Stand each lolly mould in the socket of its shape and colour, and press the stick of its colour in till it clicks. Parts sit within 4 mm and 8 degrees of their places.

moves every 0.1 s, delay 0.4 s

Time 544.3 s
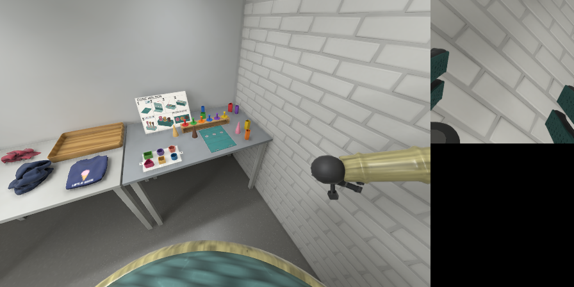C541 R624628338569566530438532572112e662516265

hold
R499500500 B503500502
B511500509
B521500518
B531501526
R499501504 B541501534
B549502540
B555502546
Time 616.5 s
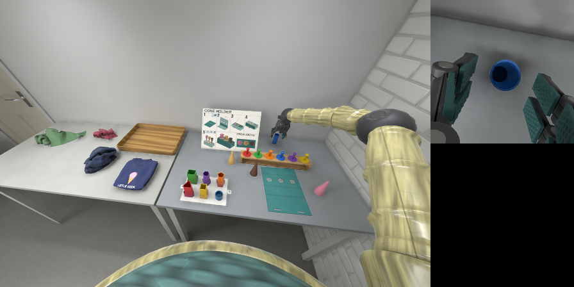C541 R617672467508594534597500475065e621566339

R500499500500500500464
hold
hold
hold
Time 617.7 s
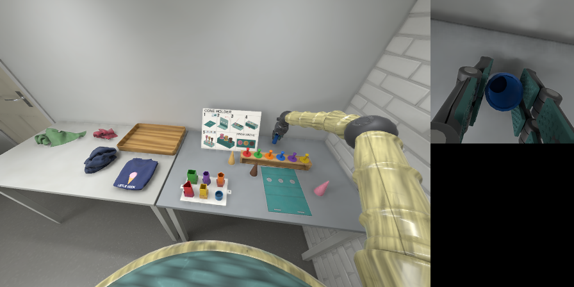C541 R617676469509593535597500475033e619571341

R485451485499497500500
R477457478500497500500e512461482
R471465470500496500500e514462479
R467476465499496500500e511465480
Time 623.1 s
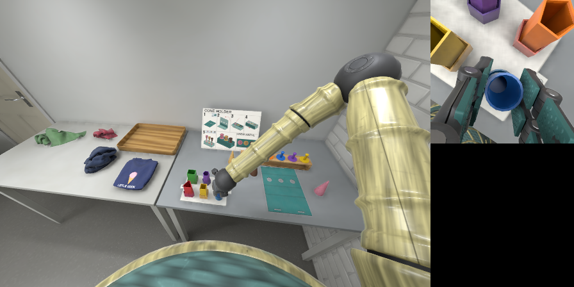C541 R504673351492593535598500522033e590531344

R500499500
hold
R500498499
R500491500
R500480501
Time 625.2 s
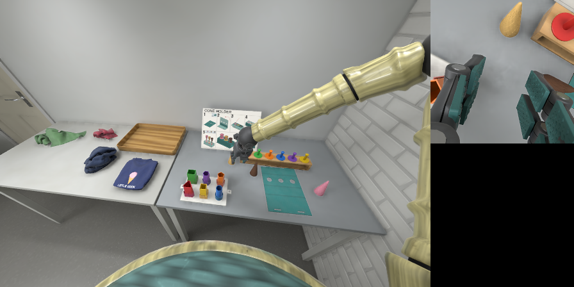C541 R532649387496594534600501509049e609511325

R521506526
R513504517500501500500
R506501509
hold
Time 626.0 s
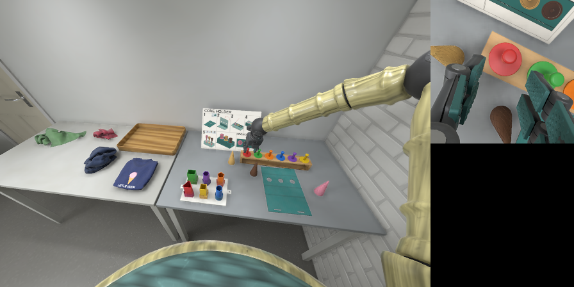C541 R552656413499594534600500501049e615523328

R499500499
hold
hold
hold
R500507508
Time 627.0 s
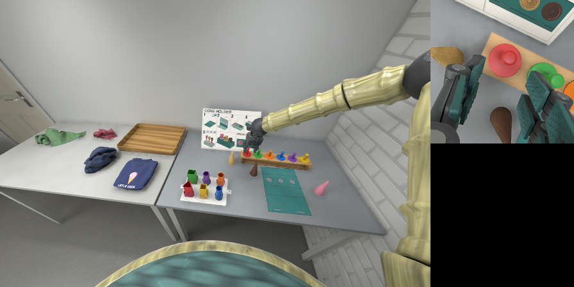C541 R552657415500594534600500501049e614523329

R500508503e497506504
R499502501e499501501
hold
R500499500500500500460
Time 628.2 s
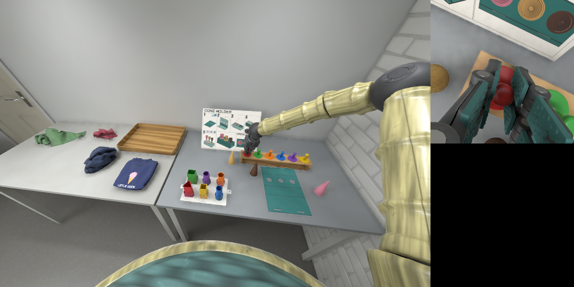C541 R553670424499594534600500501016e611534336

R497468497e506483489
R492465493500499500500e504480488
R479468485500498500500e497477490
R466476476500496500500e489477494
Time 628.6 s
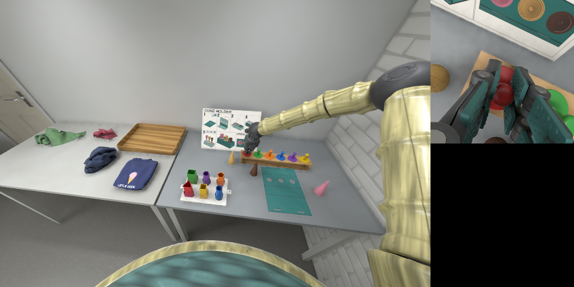C541 R553668424499594534600500501016e611533336

R458484470500495499500e484479497
R456488468500494499500e482483500
R455491467499494500500
R455494467499493501500
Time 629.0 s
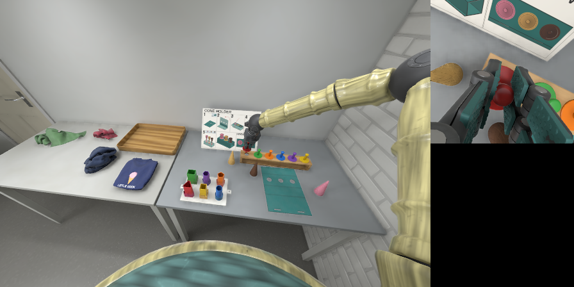C541 R548654421499594534600501503016e612524331

R455496467500493501500e478489502
R454495468500492500500e478491503
R455496468499492500500e476491504
R455496467499493500500e474491505
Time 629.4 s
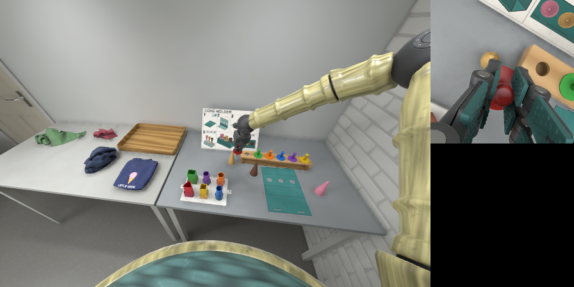C541 R530648407497594534599499511016e604516331

R454497467500493500500e473493505
R455497468500492500500
R454497468499492501500
R454497467499493501500
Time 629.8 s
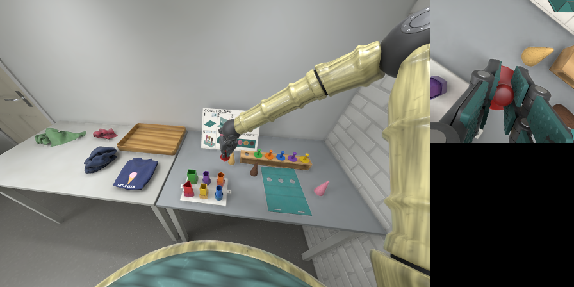C541 R510646393493594534598500522016e593511332

R455499467500494500500e467497505
R455500468500493500500e467500506
R456502469500494501500e466501505
R459504472500495501500e466503505
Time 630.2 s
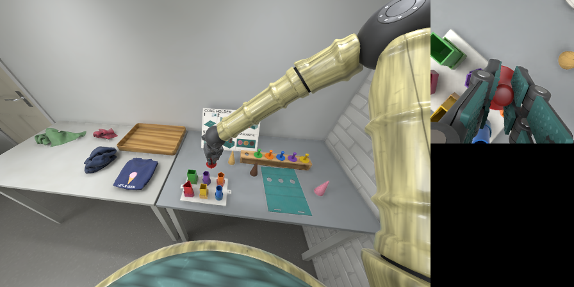C541 R491645378489594532594500533016e580507334

R470507479
R481509487499498500500
R492506494
hold
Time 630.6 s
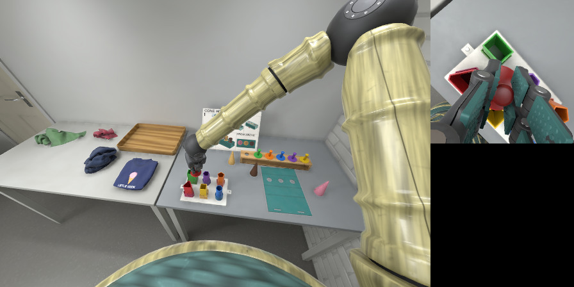C541 R471645364486594531591500542016e565507336

R500499500
hold
R500501500
R501505500
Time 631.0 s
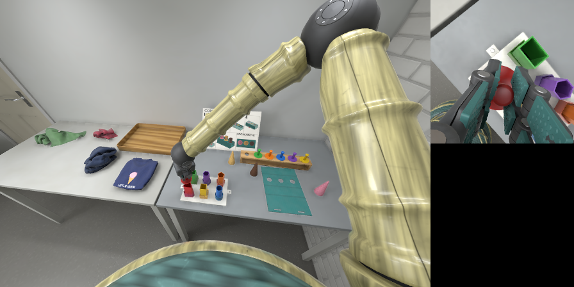C541 R462648358485594530589500545016e556508337

R501509499
R501513499
R500516499
R500518500
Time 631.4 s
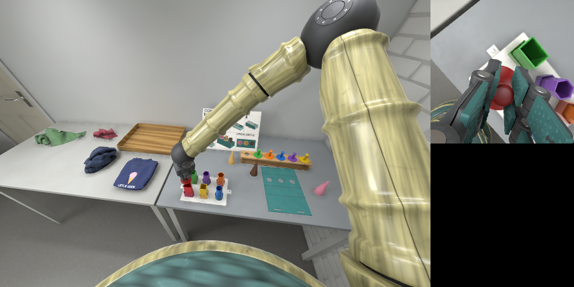C541 R462648358485594530589500545016e556509337

R500518500e497515509
R500515499
R500512499
R500510500
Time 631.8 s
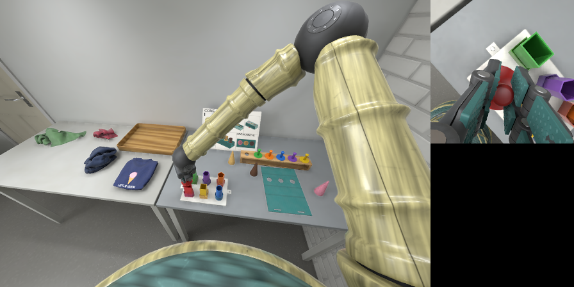C541 R462653357485594530589500545016e554512339

R500510499
R500510500
hold
hold
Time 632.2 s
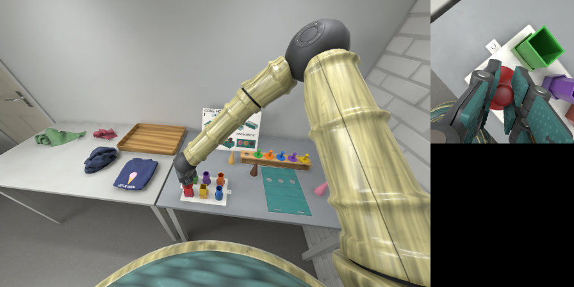C541 R462660357485594530589500545015e552517342

R500505500
R500501500499500500527
R499500500
hold
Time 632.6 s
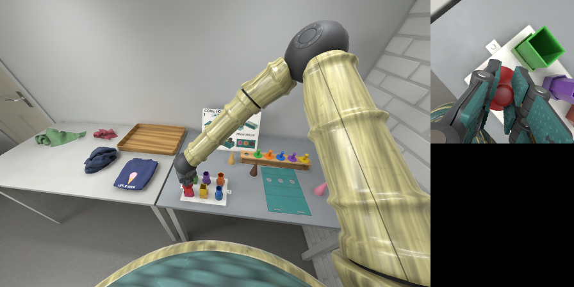C541 R462660358484594531589500545015e552518343

hold
R500497500
R501489500
R501479500500500500507
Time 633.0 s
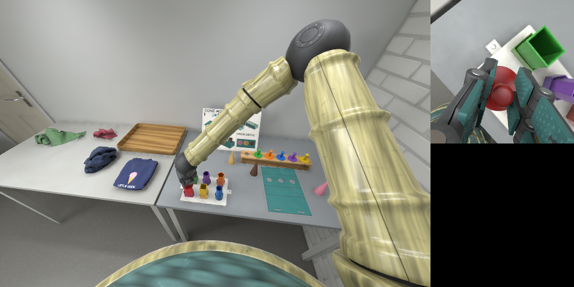C541 R462660357484594530589501545034e553517342

R501466500501502500500
R504456501500503499500e515471481
R510452505500504499500e524471479
R518454509500505500500e530473479
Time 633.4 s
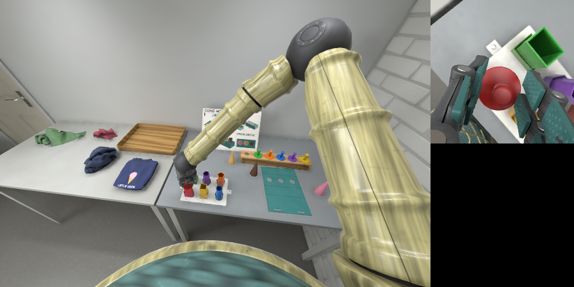C541 R462659357484594530589501545042e553516342

R529462514500505500500e537479481
R538473519500506500500e541487484
R544488522500506500500e540496489
R547499523500506500500e538501493
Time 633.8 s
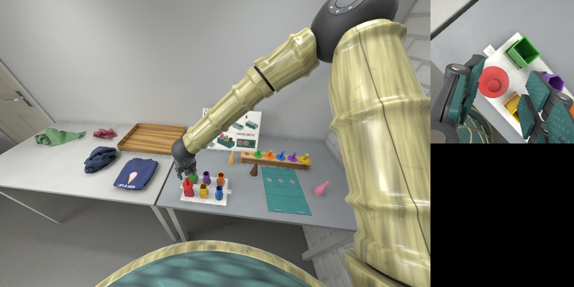C541 R464640359486594531591500541049e560504334

R547508523500507500500e533506496
R546513523500507500500e530508497
R546514522500507499500e528509497
R546514522500507499500e527509497
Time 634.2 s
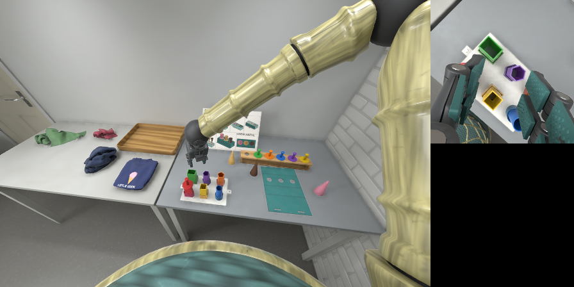C541 R480628366488594533594500533049e576497327

R546515522501508500500e527510497
R546515522501508500500e526511497
R546514522500507499500e525512497
R546514522500507499500e524512497
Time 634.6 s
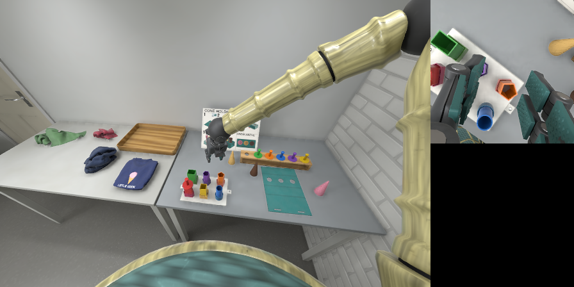C541 R498632375491594533597501525049e591501325

R545514522500507500500e524512497
R546515522501507500500e523513497
R546515522501506499500e522514496
R546514522500506499500e521514496
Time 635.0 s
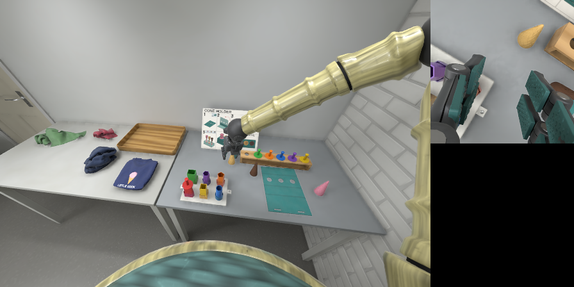C541 R518639384495594534599501514049e603506324

R546513522500506500500e520514496
R546514522501506500500e519514497
R544514521501505499500e518515497
R540512520500504499500
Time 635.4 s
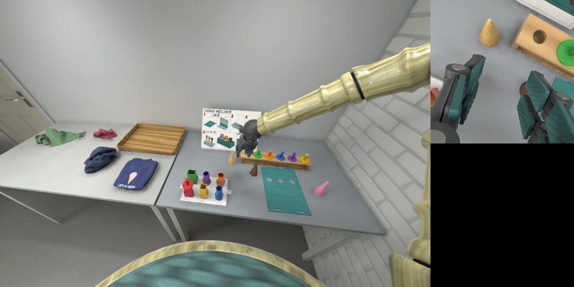C541 R540646396499594535600500503049e614512323

R531510515500503500500
R520506510
R510502505
R502500501
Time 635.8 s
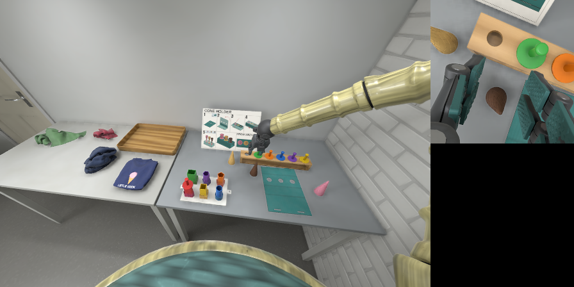C541 R560653405502594535600500494050e622519321

hold
hold
R500507508
R501515516e495515513
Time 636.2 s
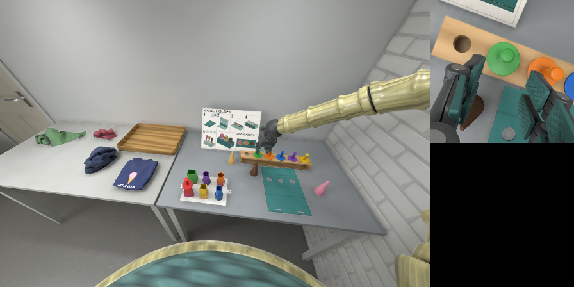C541 R570656410502594535600501492049e626522320

R501523522e493521517
R501527523e491523519
R501524517e492521516
R500517509e495514510
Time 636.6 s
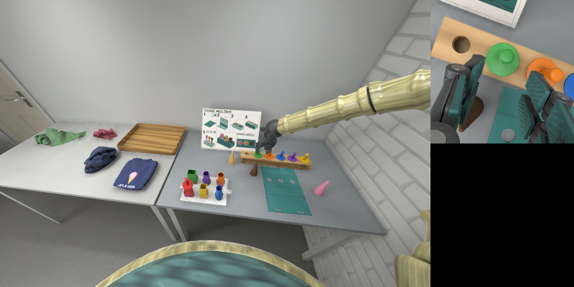C541 R570657412503594535600500492049e625523322

R499508503e497507505
R500501501e499501501
hold
R500499500500501500460
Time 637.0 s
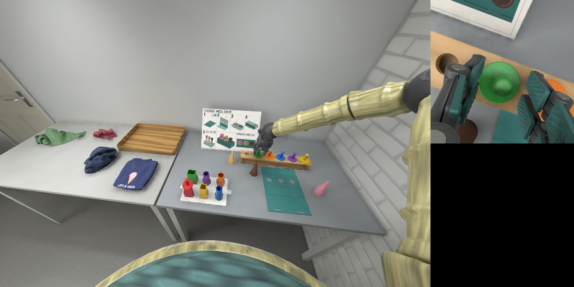C541 R571668420503594534600500492049e622532328

R500500500500501500460
R499500500500500500460
R499500499500500500469
hold
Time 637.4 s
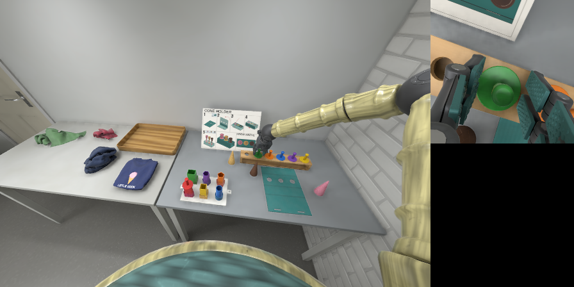C541 R571670421503594535600500492049e622534330

R500499500
R500498500
R500490500
R499480500
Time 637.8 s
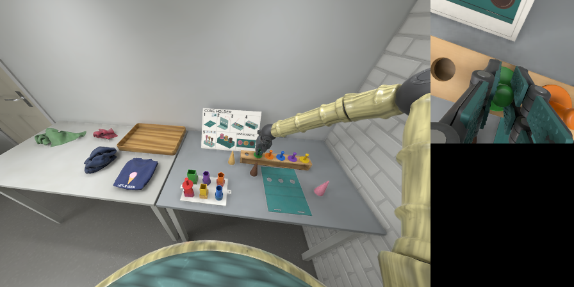C541 R571670421503594535600500491015e621534330

R498470499e504485490
R493467497500499499500e505485489
R480469493500497500500e498482492
R467477487500496500500e489481497
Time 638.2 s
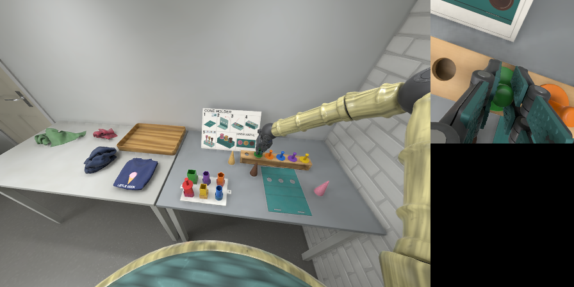C541 R571667421503594535600500491015e621533329

R457483484500495500500e483483502
R452488482500495500500e479486505
R452492481500494500500e478489507
R452496481499494500500e477491508
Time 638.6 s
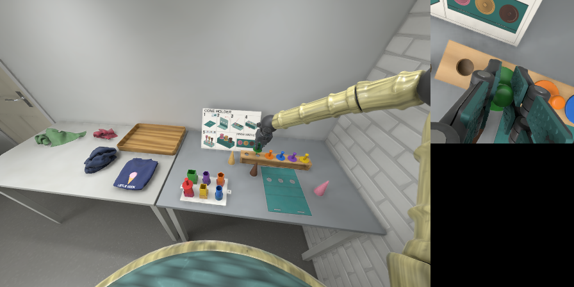C541 R565654419502594535600500493015e622525325

R451496482499494500500e476492509
R450496481500493500500e475493509
R451496481500493500500e476492508
R452497481500493501500e474494509
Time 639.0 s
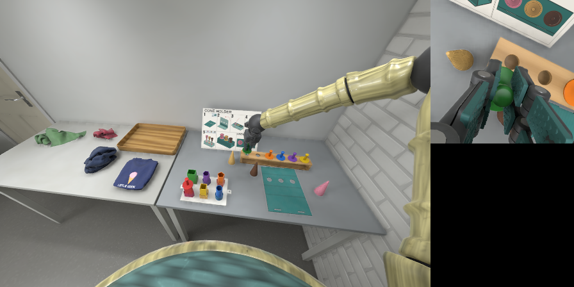C541 R548649412500594535600500501015e614518327

R452497481500493501500e473495508
R452497481500493500500e472496508
R451497480500493500500e471496508
R451497480499493500500e470496508
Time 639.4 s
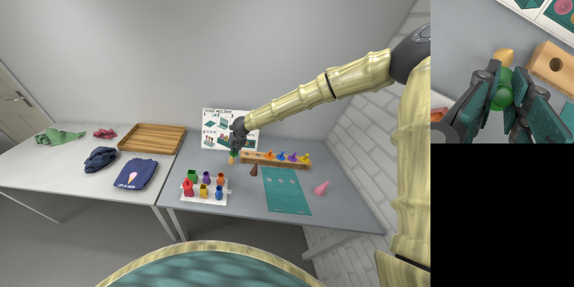C541 R524648403497594535599499512015e602515331

R451497480499493500500e469497508
R452497481500493501500e469498507
R452498481500494501500e468499507
R453498481500494500500e467500506
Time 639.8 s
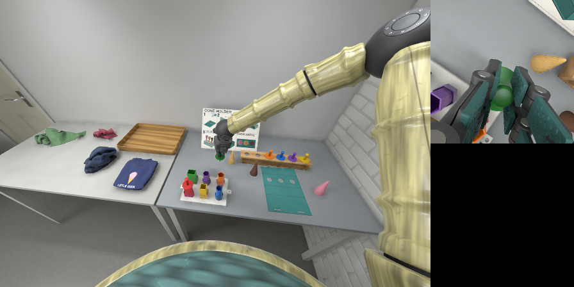C541 R503646394493594534598499522015e590513334

R454500481500495500500e467501506
R458502483500496501500e469502505
R469506487500497501500e475505505
R481508492500498500500e484506505
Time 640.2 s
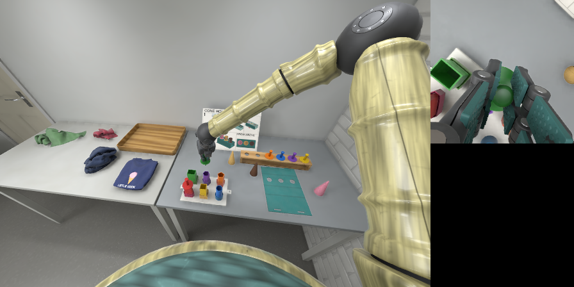C541 R482645386489594533595500531015e575512337

R492505497
R498501499
hold
hold
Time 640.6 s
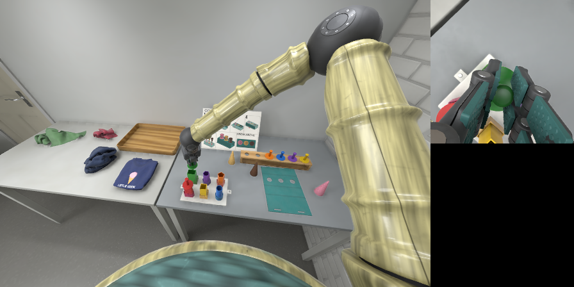C541 R467646380488594533593500536015e562512340

hold
hold
hold
R501500500
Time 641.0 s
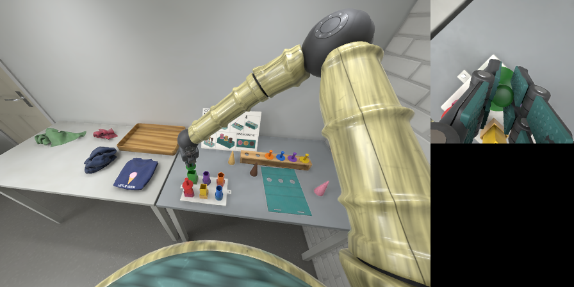C541 R465648379487594532593500537015e560514340

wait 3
R499505500
R498510499
R498514499
R499515500
R500517500
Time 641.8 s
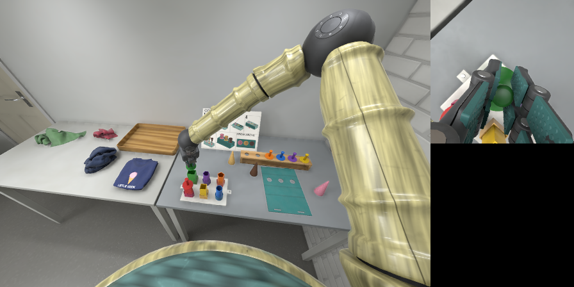C541 R465648379487594532593500537015e560514340

R500518500e497513507
R500515499
R500512499
R500510499
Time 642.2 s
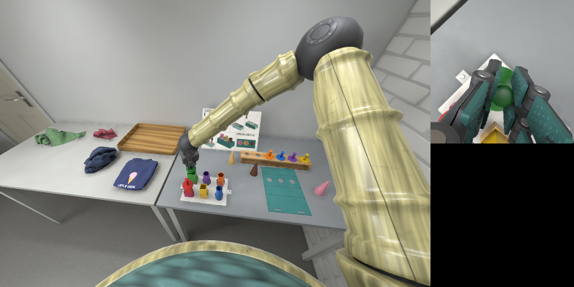C541 R465654379487594532593500537015e557517342

R500510499
R500511500
R500511500499500500500
hold
